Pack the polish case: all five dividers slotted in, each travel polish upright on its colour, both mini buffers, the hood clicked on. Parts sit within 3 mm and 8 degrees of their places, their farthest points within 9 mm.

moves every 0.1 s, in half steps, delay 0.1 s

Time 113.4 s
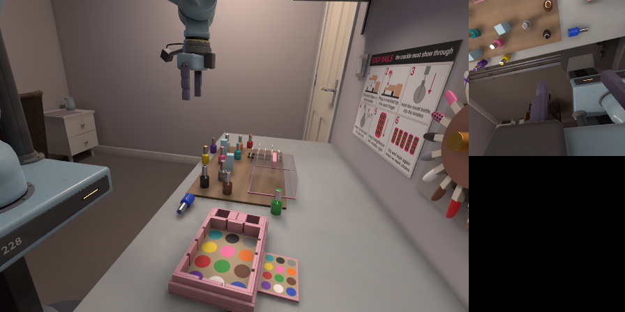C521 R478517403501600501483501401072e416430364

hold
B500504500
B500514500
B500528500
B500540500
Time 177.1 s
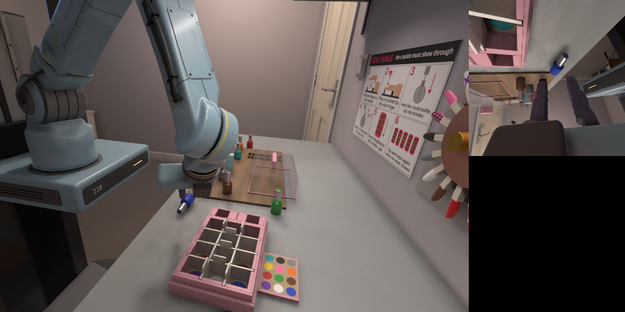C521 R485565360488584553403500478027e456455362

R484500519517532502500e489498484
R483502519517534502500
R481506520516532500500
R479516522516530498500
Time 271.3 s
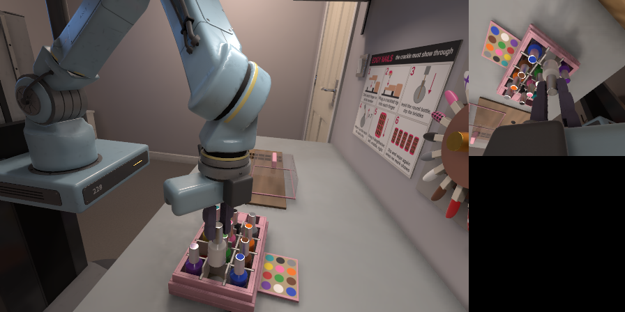C521 R500556319501600499418500442014e462456372

R499546502
R499550502
R500542500
R502528499500500500510
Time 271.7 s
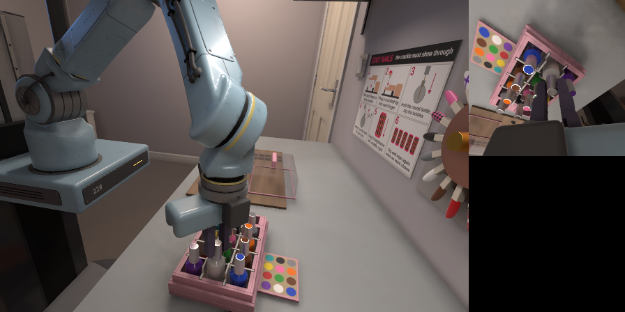C521 R500566319501600499418500442014e465460370

R500514500500500500509
hold
hold
hold
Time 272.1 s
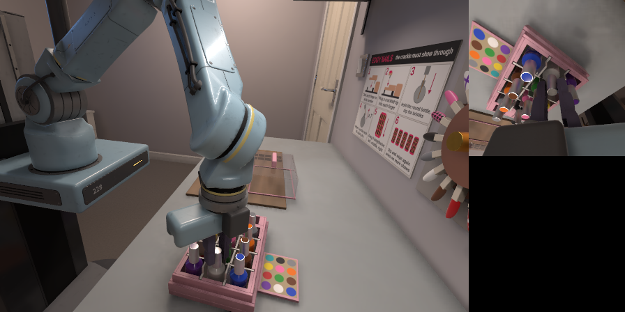C521 R500569319501600499418500442014e466462369

hold
hold
hold
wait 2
R502486501
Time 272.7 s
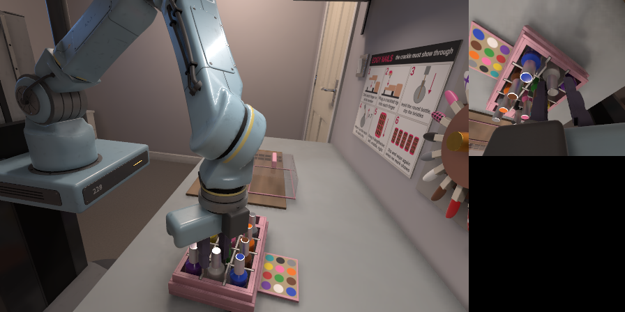C521 R500569319501600499418500442023e466462369

R505472505
R505460519
R506458536
R509472562
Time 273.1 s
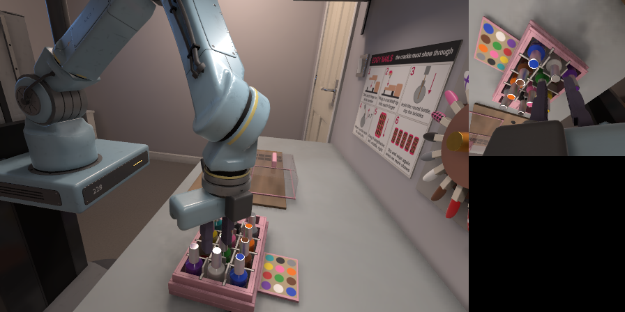C521 R501562322501600499418500442023e464459372

R512490588500500500504
R514500604
R513500608e498486575
R514500610
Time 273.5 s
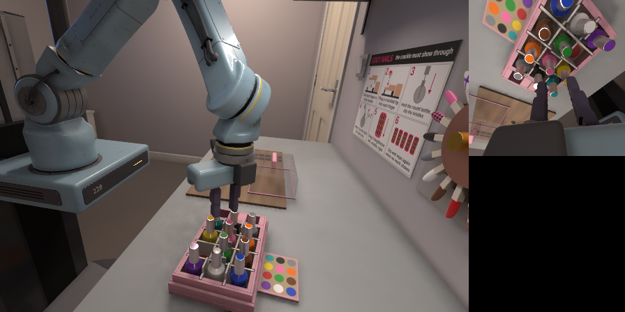C521 R504560342501600499418500442027e462454384

R516500610
R515500608
R513500608
R514500610
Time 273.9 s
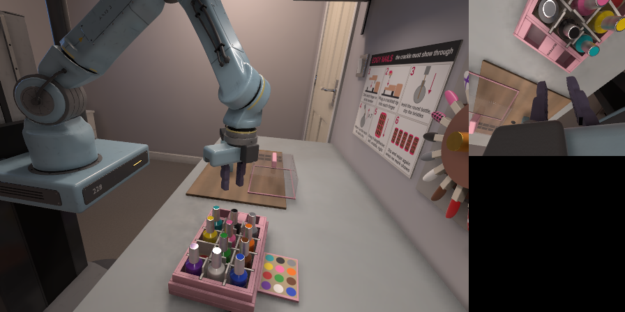C521 R507560366501600499418500442027e461452400

R516500610
R515500608
R513500608
R513500608
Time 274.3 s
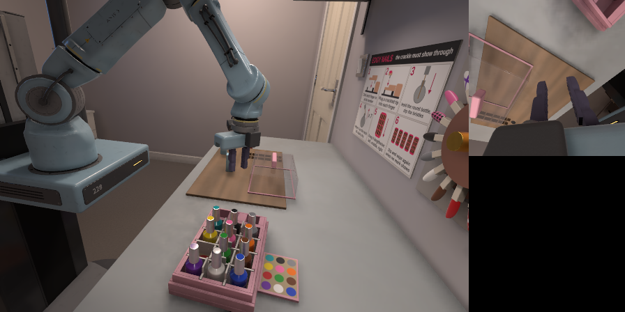C521 R510560390500600499418500442027e458452415

R516500610
R516500610e485516566
R515500608e485520566
R514502610
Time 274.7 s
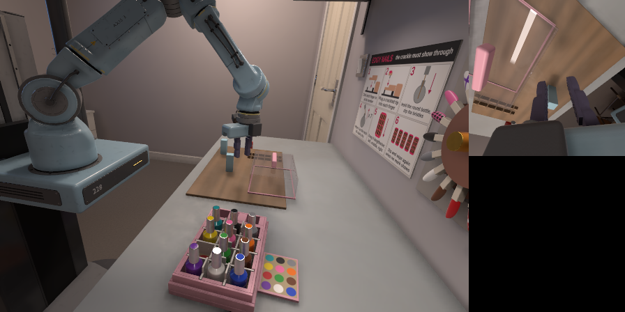C521 R514560414500600499418500442027e455454429

R516500610
R515500608
R516500610
R513502608
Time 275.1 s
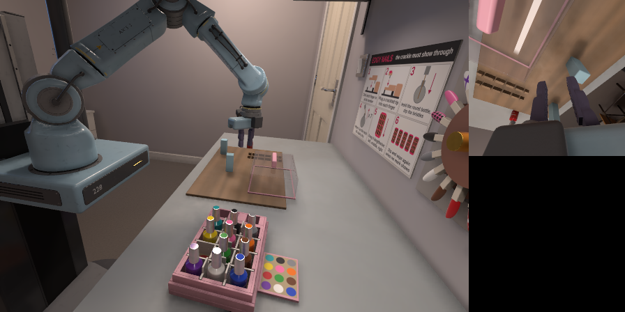C521 R517560438500600499418500442027e452459442

R515500608
R516500610
R515502608
R514502610502500499500
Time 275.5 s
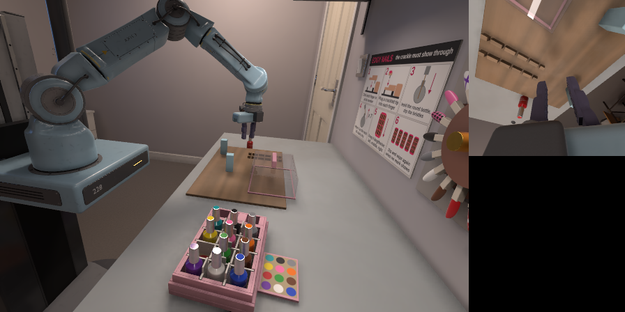C521 R520560462500600499418500442027e451466453

R514500610
R516500610
R515502608
R513506600
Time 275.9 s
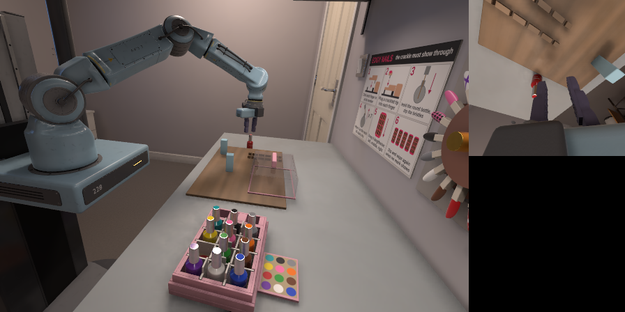C521 R523560486500600500418500442027e451477461

R510512582
R509520554
R505524526
R502514508
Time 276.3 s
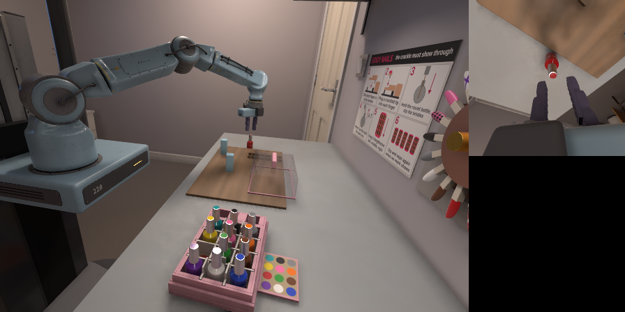C521 R525563502500600500418500442027e454491466

R501506502
hold
hold
R501508498
R501518496
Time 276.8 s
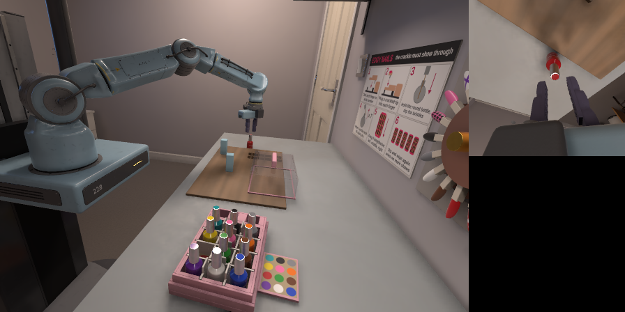C521 R526564502500600500418500442027e455493466

R499528496
R497530497e494514510
R495528497e494512510
R495522497
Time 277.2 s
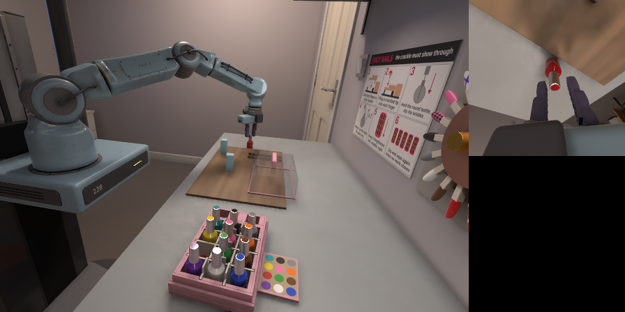C521 R525570501500600500418500442027e455495467

R498512499
hold
hold
R502498499500500500473
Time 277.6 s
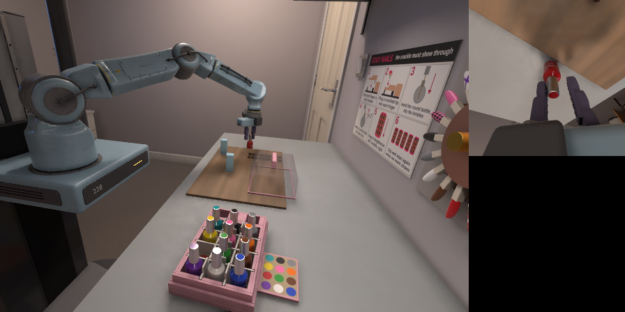C521 R525573501500600500418500442027e455496468

hold
hold
hold
hold
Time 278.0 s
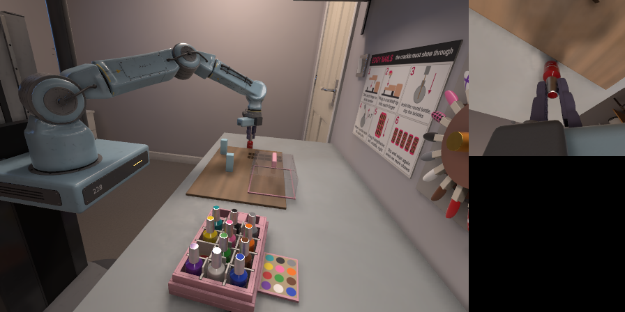C521 R525572501500600500418500442015e455496468

hold
R499488498
R498472494
R496448476
R492436455
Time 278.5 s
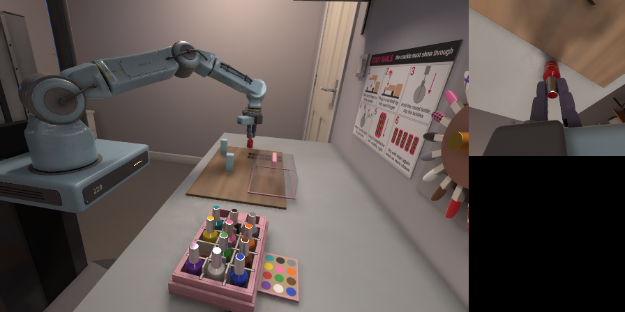C521 R525570500500600500418500442014e454494467

R487434431
R483444416
R482454403
R482462399
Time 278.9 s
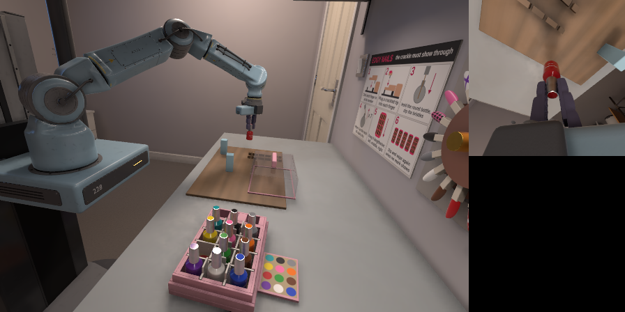C521 R522557487500600500418500442014e450477462

R482468399
R482472397
R481478395e486448458
R481482395e488454458
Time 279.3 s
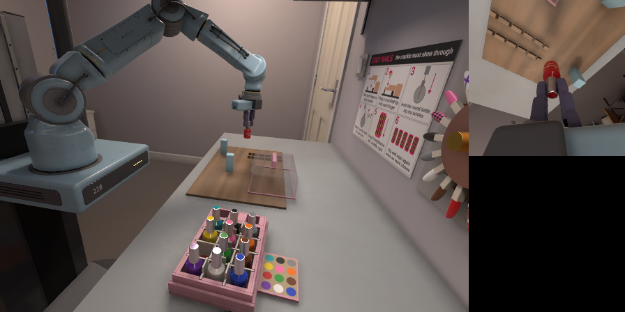C521 R518549465500600500418501442014e446462453

R482484397e494458454
R481486393e496460449
R481488393e498464449
R479492396e499470451
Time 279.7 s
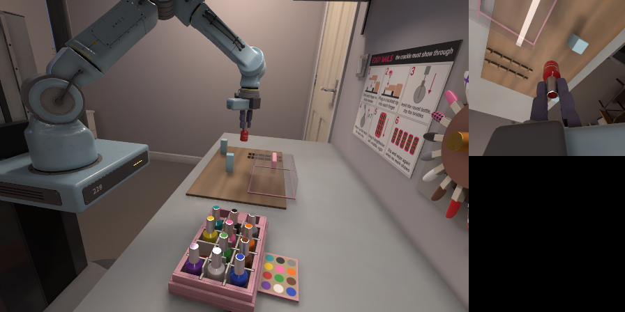C521 R514546442500600500418501442014e444452442

R479494396e501474450
R481496395e505478449
R481498395e506480448
R481500395e508484448
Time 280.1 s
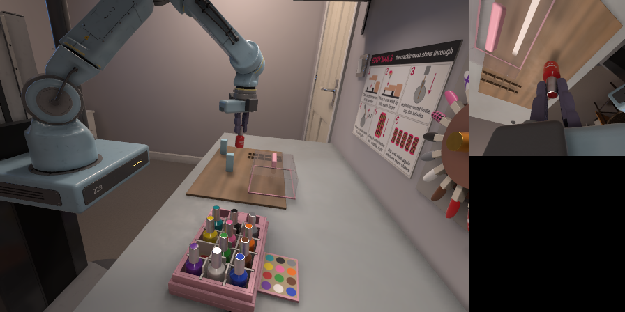C521 R510544418500600500418500442014e444446431

R481498395e508486446
R481500395e510490445
R481500395e510492445
R481500393501500502500e512494445
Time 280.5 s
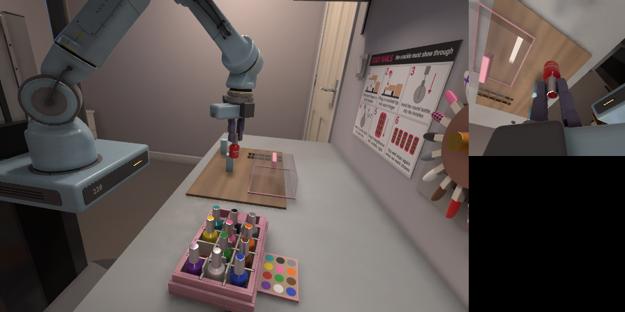C521 R505544395500600500418500442014e446443419

R479498394e512496445
R481498395e512498445
R481500395e511500443
R481500395e513504442
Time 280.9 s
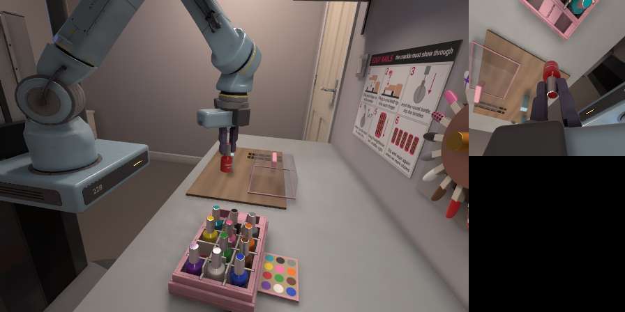C521 R501544372500600500419500442014e449442407

R481500395e513506442
R481502395e513508440
R482510397e516514439
R482520405e521520440
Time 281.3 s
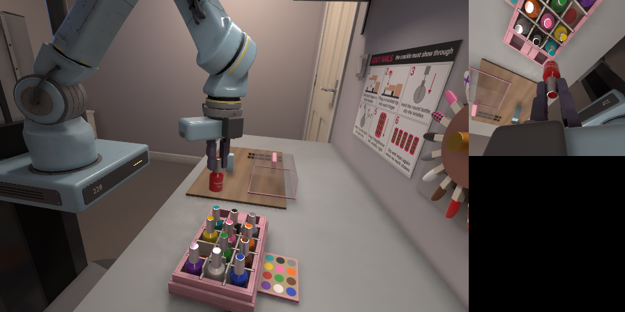C521 R497545349500600500419500442014e451443394

R485540423e526528445
R488558443e532536452
R496554470e526530468
R499536488e518520483
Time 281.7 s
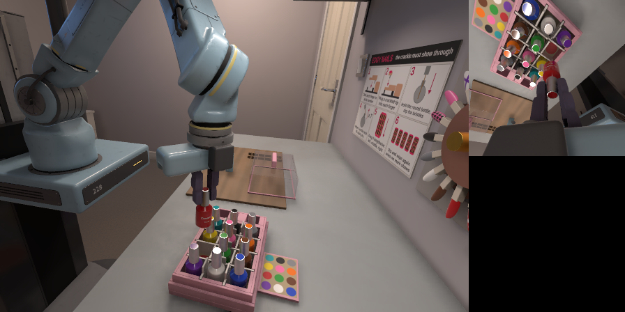C521 R494553332500600500418500442014e457449382

R499516498e509510495
Re502504499
R500500500502500499500
hold
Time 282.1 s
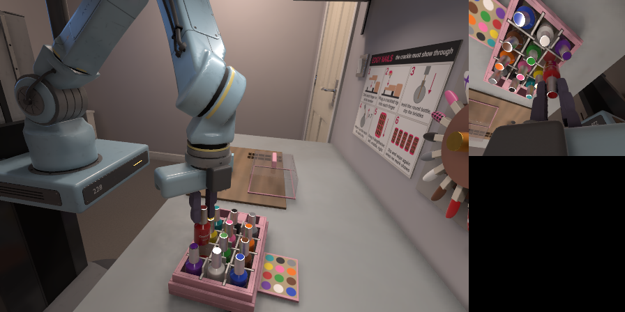C521 R494558330500600500418500442014e459452379

R500500500
R501502502
R501510502499500496500
R501522502498500494500
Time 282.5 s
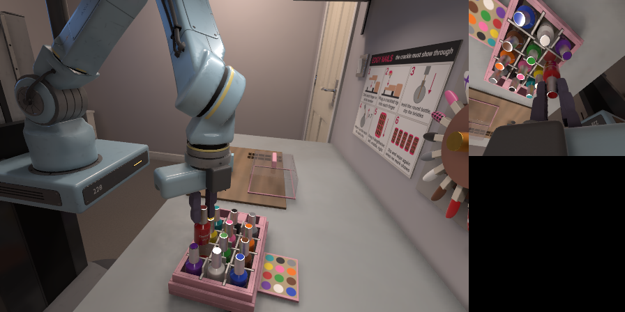C521 R494558330500600501418501442014e459452379

R500540500
R500552500499500498500
R502546499
R500528500500500500510
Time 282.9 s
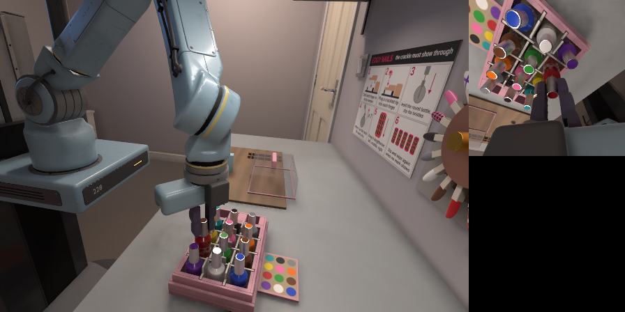C521 R494566330503600500419502442014e461455376

R501512502500500500508
hold
hold
hold
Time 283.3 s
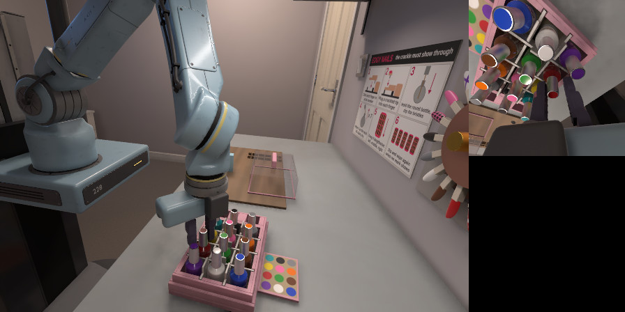C521 R494570330503600500418503442023e463457375

hold
R502488501
R505474505
R504458513
R505450526500502500500
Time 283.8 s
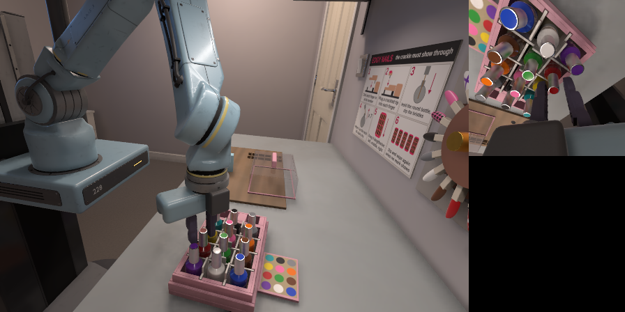C521 R494567331503600500418503442023e462455376

R507460554500506500500
R509478585500510500514
R511492599500514500500e495486580
R512498604501518502500e498492584
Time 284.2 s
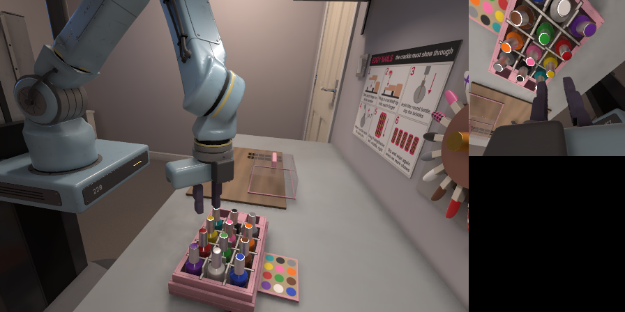C521 R496559342503600500416503446023e458449386

R512500604499520502500e495496580
R512500603500520500500e490496577
R510500603500520500500
R511500601501522502500
